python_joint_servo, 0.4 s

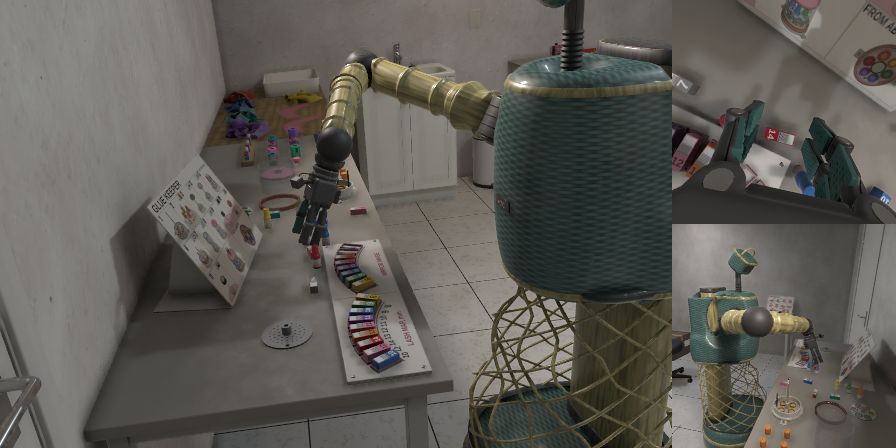R joints 117 61 60 135 72 68 74, 613 -224 864, 40 4 -91, 6 -100 -1, 61. Torso joints 519. Base. Camera 790 1151 1449, -17 -91 -38, -97 22 -9
arm.servo_j([2.050, 1.064, 1.051, 2.360, 1.259, 1.190, 1.288])
arm.gripper.move(0.061)
torso.move(0.519)
base.move(0.000, 0.000, 0.000)

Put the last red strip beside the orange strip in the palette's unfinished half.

arm.servo_j([2.048, 1.061, 1.050, 2.359, 1.260, 1.191, 1.289])
